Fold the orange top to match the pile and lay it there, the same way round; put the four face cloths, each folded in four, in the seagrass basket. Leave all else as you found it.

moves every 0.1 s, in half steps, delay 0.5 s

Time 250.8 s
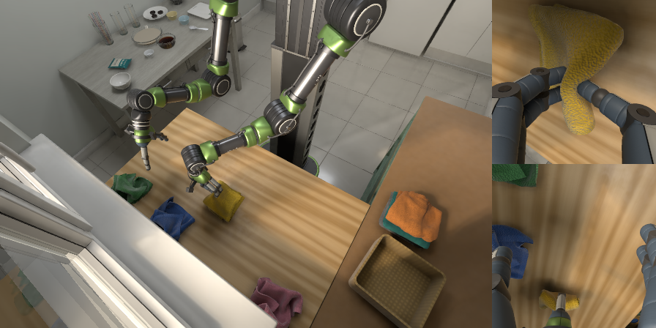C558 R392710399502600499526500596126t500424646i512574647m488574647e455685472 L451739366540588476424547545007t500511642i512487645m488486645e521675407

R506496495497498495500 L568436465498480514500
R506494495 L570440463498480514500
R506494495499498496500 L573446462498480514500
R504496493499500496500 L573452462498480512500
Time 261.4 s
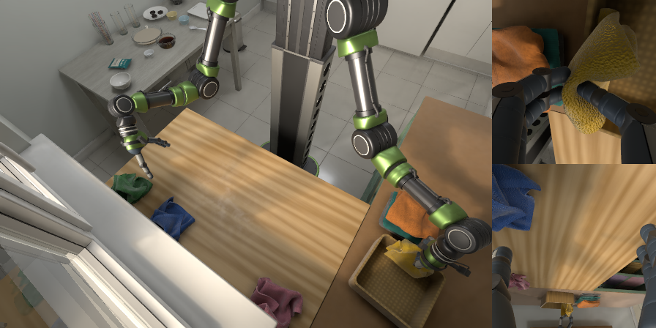C558 R399704386539591490524500597126t500424646i512574647m488574647e443679463 L628722298525593527437537432006t500510642i512489645m488486646e591668374

L479518481491500508500
L477518480491500508500
L477518480489500507500t500484492
L477518480489500507500
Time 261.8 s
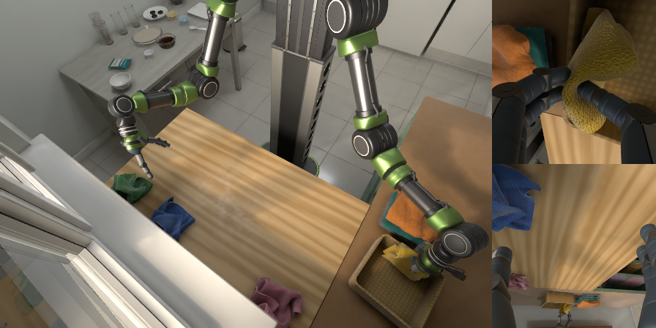C558 R399704386539591490524500597126t500424646i512574647m488574647e443679463 L625726295523594525437534431006t500510642i512489645m488486646e590667373

L479518479489498509500
L479518481491498510500
L481518481491500510500
L481516481489500509500
